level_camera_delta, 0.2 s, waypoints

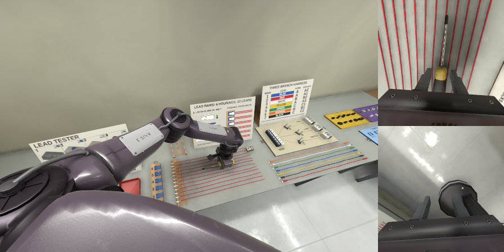R 448 597 -158, 0 100 1, -46 1 -89, 48. L 188 734 309, 0 100 0, -23 0 97, 42. Base. Head 20 50. Camera 757, 0 77 64, 100 0 0

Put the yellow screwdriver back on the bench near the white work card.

R500500500 L499476499 B500500500
